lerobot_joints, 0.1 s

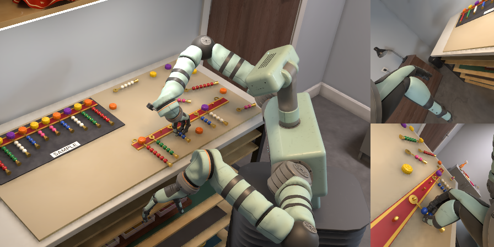R joints 121 54 -102 106 -105 129 -23, 440 -177 25, 0 0 -100, -69 -72 0, 10, tips 13 27 104, 18 50 105, 4 51 105. L joints 136 111 -96 123 115 -97 87, 476 374 181, 0 0 -100, -96 -29 0, 81, tips 13 10 103, 18 -89 104, 3 -90 105. Torso joints 134. Base. Camera 485 1325 1227, -3 -79 -61, -100 -3 9
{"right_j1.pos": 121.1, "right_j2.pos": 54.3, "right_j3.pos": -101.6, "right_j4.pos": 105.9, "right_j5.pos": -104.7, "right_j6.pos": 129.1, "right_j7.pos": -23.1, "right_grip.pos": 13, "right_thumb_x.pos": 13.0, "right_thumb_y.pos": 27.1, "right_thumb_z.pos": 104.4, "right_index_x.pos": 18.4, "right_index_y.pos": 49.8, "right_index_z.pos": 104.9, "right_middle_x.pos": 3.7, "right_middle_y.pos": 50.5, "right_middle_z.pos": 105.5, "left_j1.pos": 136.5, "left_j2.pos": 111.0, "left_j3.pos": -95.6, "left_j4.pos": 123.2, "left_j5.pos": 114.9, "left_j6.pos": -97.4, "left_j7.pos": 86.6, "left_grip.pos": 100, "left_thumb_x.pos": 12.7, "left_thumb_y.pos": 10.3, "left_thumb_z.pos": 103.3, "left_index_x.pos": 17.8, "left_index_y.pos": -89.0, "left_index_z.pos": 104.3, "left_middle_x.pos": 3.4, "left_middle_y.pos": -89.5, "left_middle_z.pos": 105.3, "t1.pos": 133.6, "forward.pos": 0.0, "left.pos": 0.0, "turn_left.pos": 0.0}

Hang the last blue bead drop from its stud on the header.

{"right_j1.pos": 121.0, "right_j2.pos": 54.2, "right_j3.pos": -101.6, "right_j4.pos": 105.8, "right_j5.pos": -104.7, "right_j6.pos": 129.0, "right_j7.pos": -23.1, "right_grip.pos": 12, "right_thumb_x.pos": 13.5, "right_thumb_y.pos": 26.5, "right_thumb_z.pos": 104.4, "right_index_x.pos": 18.4, "right_index_y.pos": 50.4, "right_index_z.pos": 105.5, "right_middle_x.pos": 3.7, "right_middle_y.pos": 50.6, "right_middle_z.pos": 105.5, "left_j1.pos": 136.5, "left_j2.pos": 111.0, "left_j3.pos": -95.6, "left_j4.pos": 123.2, "left_j5.pos": 114.9, "left_j6.pos": -97.4, "left_j7.pos": 86.6, "left_grip.pos": 100, "left_thumb_x.pos": 12.7, "left_thumb_y.pos": 10.3, "left_thumb_z.pos": 103.3, "left_index_x.pos": 17.8, "left_index_y.pos": -89.0, "left_index_z.pos": 104.3, "left_middle_x.pos": 3.4, "left_middle_y.pos": -89.5, "left_middle_z.pos": 105.3, "t1.pos": 133.6, "forward.pos": 0.0, "left.pos": 0.1, "turn_left.pos": 0.0}
